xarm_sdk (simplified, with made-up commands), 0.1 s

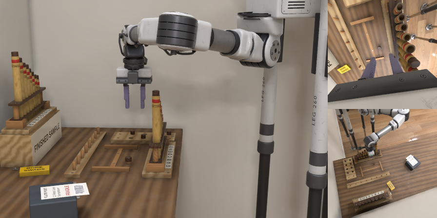R 579 -187 947, 0 0 -100, -94 33 0, 38. Base. Camera 898 1299 1308, -26 -93 -24, -96 27 -1
arm.set_servo_cartesian([579.0, -186.8, 947.1, 180.0, 0.0, -109.4])
arm.set_gripper_position(294)
base.move(0.0, 0.0, 0.0)

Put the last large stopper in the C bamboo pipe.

arm.set_servo_cartesian([602.9, -176.9, 904.1, 180.3, -0.1, -109.3])
base.move(0.0, 0.1, 0.0)
